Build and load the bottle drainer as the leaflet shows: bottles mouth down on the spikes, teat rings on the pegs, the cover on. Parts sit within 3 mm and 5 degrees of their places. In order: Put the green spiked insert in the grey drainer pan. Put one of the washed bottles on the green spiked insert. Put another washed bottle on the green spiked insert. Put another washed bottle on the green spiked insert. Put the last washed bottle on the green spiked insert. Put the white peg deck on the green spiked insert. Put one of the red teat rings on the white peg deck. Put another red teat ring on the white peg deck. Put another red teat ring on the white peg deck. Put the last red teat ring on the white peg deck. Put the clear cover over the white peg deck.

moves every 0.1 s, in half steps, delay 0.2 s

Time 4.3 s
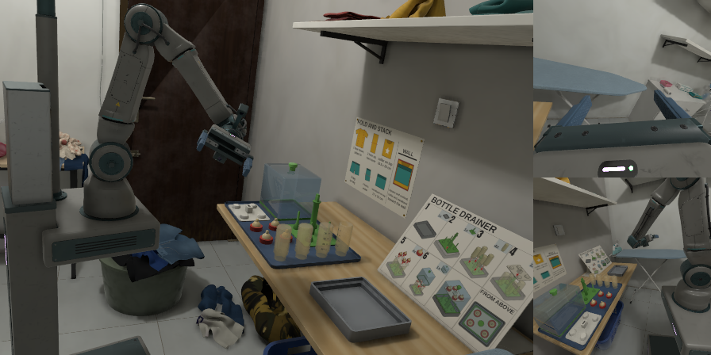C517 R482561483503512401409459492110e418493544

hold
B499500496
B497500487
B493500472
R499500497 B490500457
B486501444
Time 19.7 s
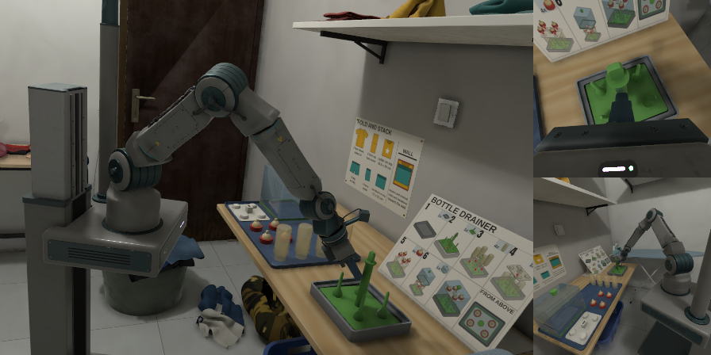C517 R575630490560580505510499400000e477522482

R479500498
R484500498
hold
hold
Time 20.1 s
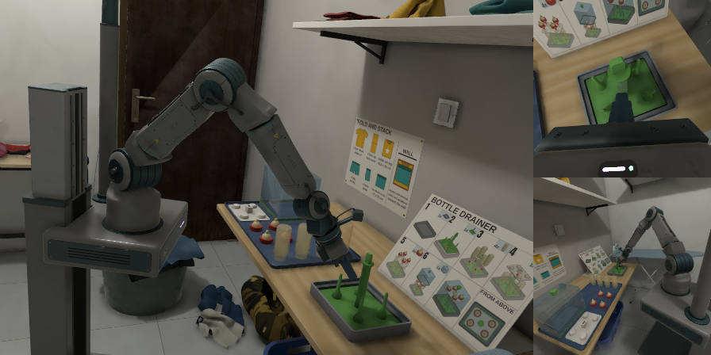C517 R572630490560580505510499400000e476520484

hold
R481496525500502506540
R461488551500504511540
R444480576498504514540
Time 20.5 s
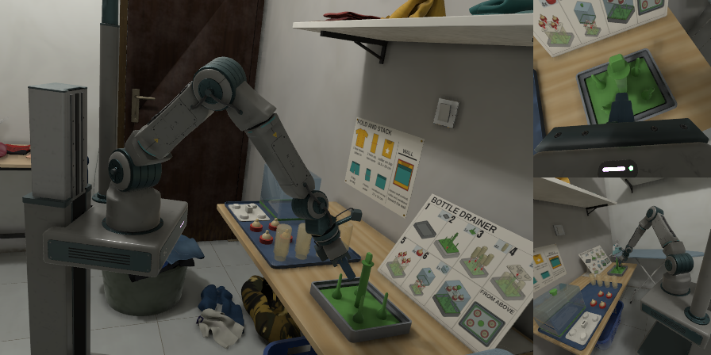C517 R570630491558581505509500400006e476519485

R435478583499506517529
R431478588500508520500
R429478592500508520500
R429478592500506520500
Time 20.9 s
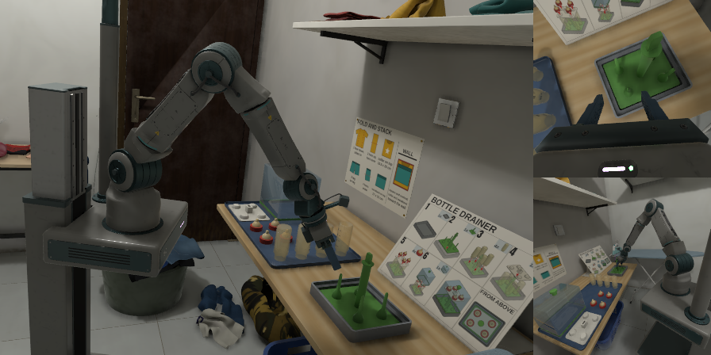C517 R558626507550587503505500400066e471510497

R429478592500506520500
R430478590500506520500
R430476590500506520500
R431476588500508522500
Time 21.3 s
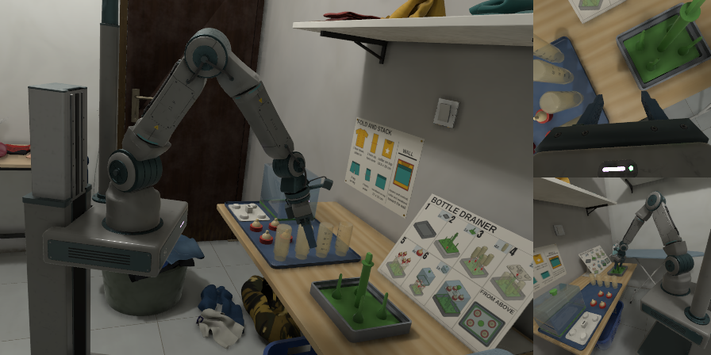C517 R544621525538592501500500400066e464503505

R432478586500508522500
R438486582500508522500
R442494576500506522500
R453516561500506515500
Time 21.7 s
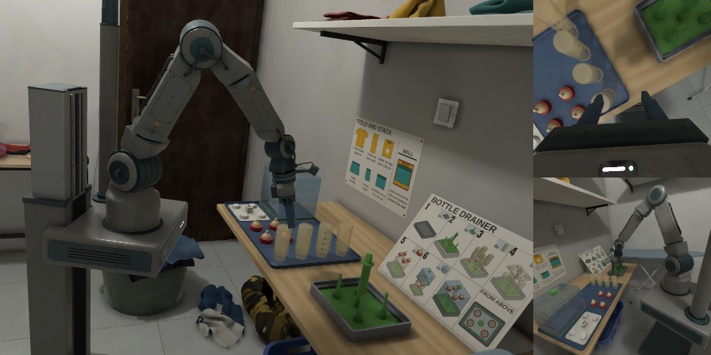C517 R530617542525597498495500400066e459500512

R466534546501504509500
R481530525
R492512510501500503500
hold
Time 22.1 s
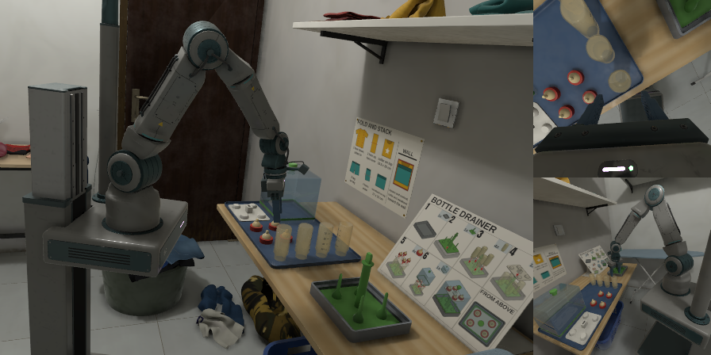C517 R522622552518598498492499400066e463501516

R501500498
hold
R507510499
R519526497
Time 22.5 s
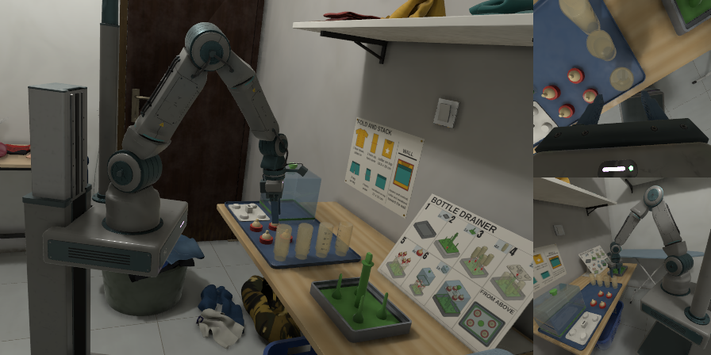C517 R522622552517599498492499400066e463502516

R528540494
R533546494
R528538496501498498500
R520528498
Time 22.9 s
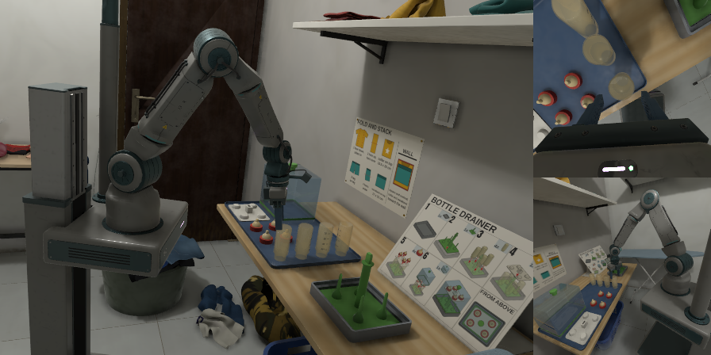C517 R527629551517599498492499400066e471506516

R513516499501500498500
hold
hold
hold
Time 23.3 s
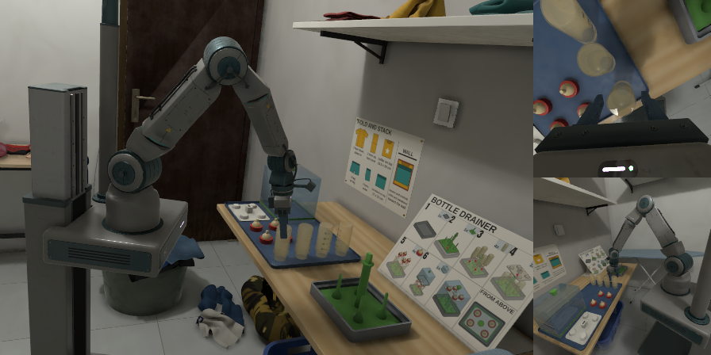C517 R530633551518598498492500400066e475509516

hold
R500500500500500500474
hold
hold
hold
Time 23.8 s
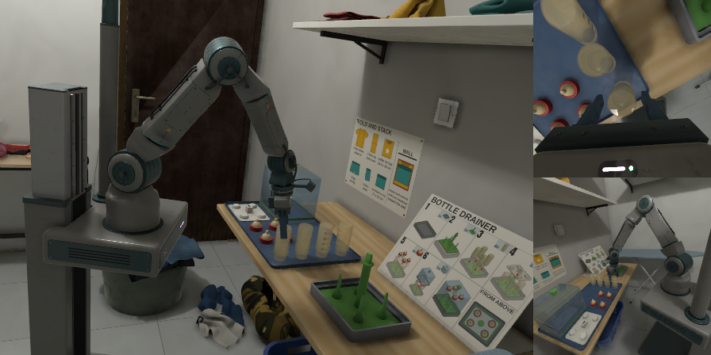C517 R530633551518598498492500400048e475509516

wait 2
R501472498500500500490
R501440498
R503408499
R506396496
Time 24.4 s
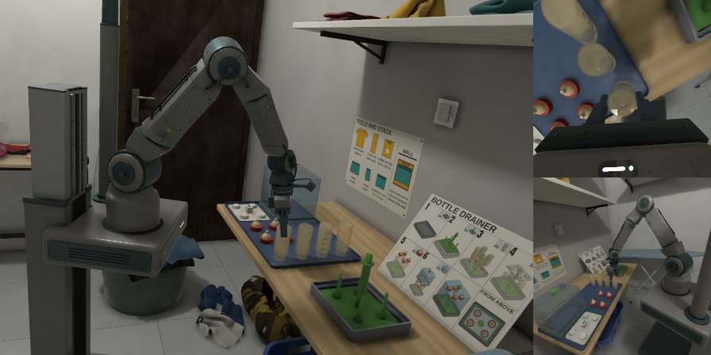C517 R530629551518598498492500400047e471506515

R516392487
R528400475
R550418458500506500500
R567440443500512500500
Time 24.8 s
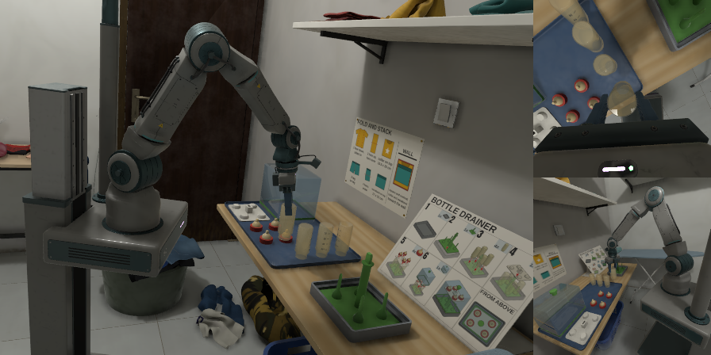C517 R532609549518598499493500400047e459500512

R579462431500516500500
R583476426500518500500
R585484425500518500500
R586486428498516499500
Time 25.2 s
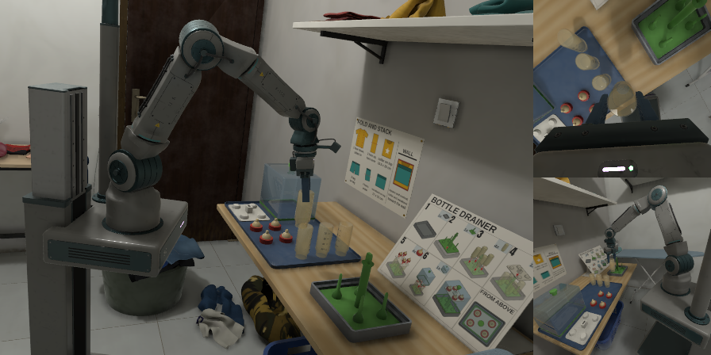C517 R545597538517598498484500401047e463503506

R585486427498514499500
R585484427498514499500
R585484425500516500500
R585484427501516498500
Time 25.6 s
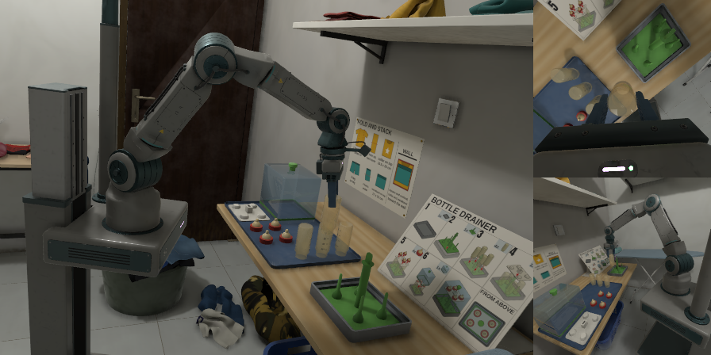C517 R562594524516599495474500404047e474511501

R585486427499514497500
R585486427498514499500
R583488426498520499500
R581494425498526499500
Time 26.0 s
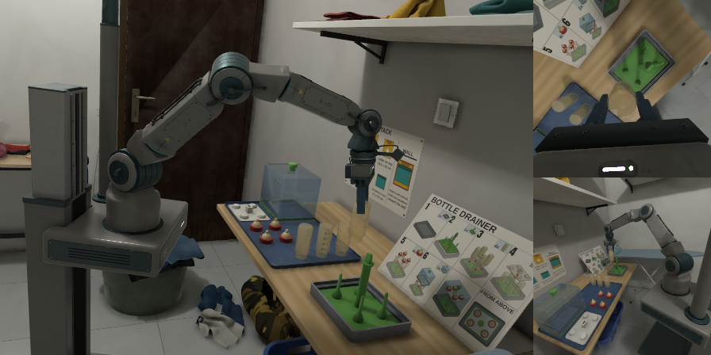C517 R579591509516598494464500407047e486522498

R570508421498522499500
R558530418498516499500
R530558424501510498500
R503576436501506498500
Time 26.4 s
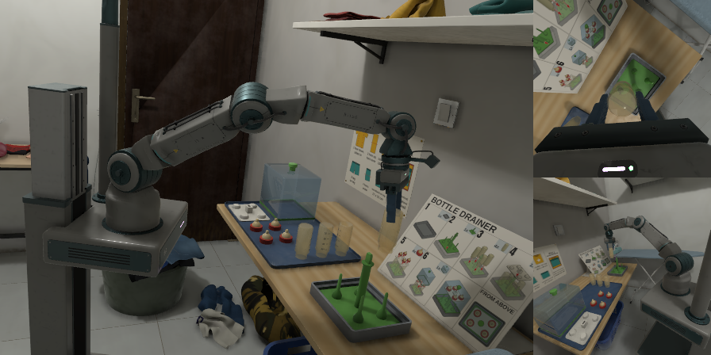C517 R594591494514599491450499413047e500540499

R480578455501504498500
R475566472500504500500
R481540488
hold
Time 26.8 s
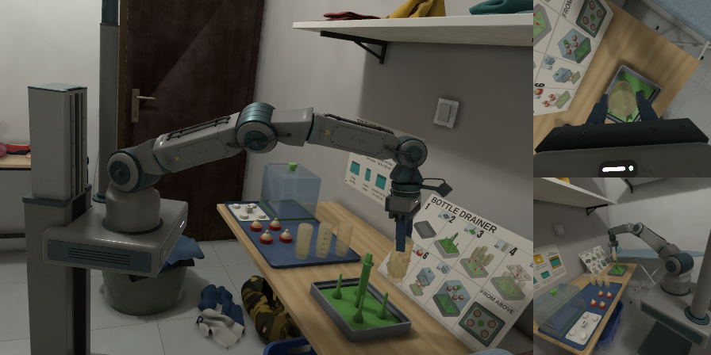C517 R595606482515598491446500416047e498542492

R497500501
hold
hold
R498518504
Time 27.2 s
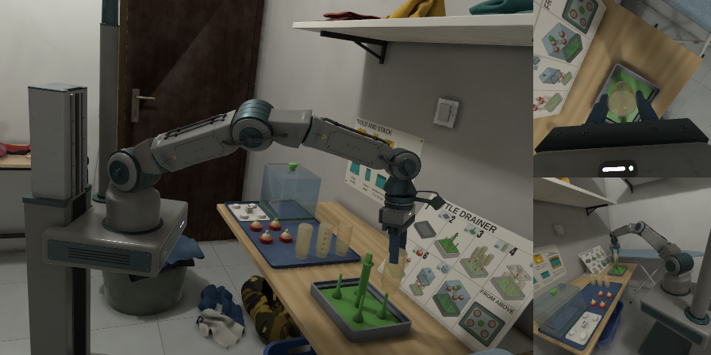C517 R593609481514599490446500416047e498541491

R497538507499500497500
R497558507
R498564506
R499562502
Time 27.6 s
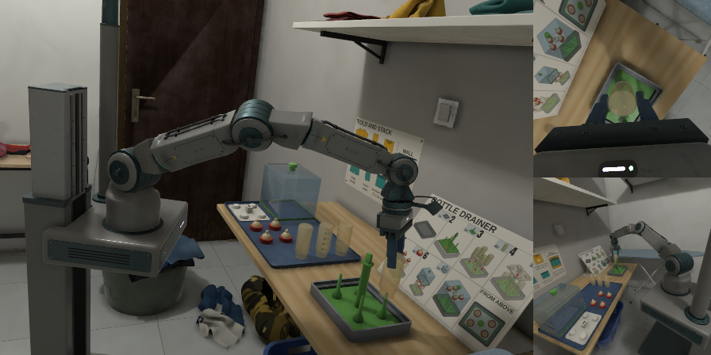C517 R593615482515598490446500416047e498541490

R499550502
R498526499
R498510499
hold
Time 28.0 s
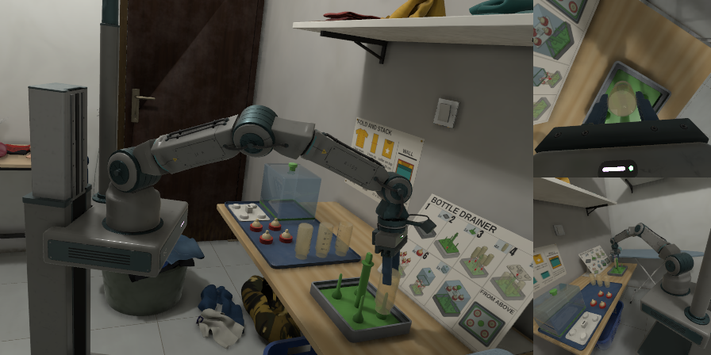C517 R593626482515598490446500416047e499545490

hold
R500506500
R500512500502498501500
R500516500
R500514500
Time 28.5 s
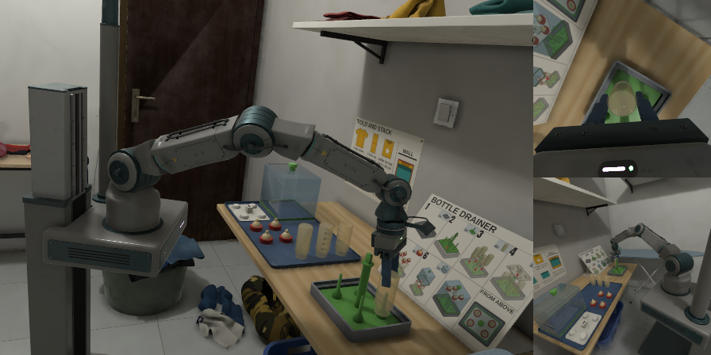C517 R593626482515598490446500416047e499545489

hold
hold
R500500500
hold
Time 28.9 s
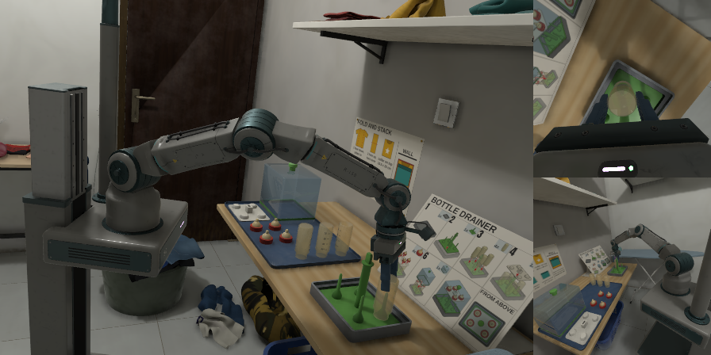C517 R593629482515598491447500416047e500546489

hold
R500500500500500500519
hold
hold
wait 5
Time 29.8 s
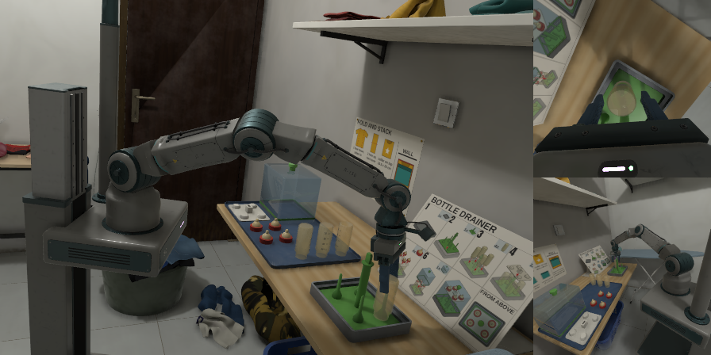C517 R593629482515598491447500416066e500546489

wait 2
R497470503
R491440507
R484408513
R476404520
R463414541
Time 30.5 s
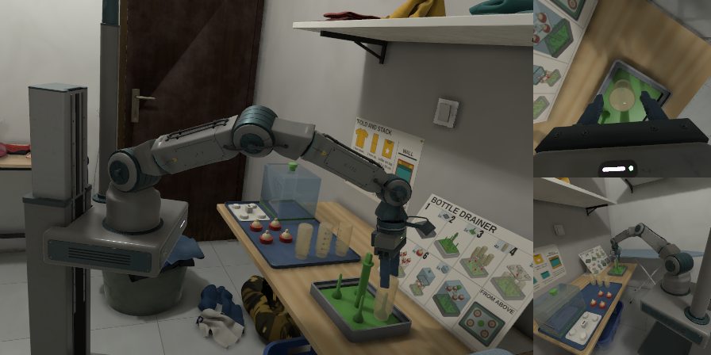C517 R592621483515598491446500416066e497541490

R451436560500498500500
R454464563498488495500
R463488558496476488500
R461508562496470483500
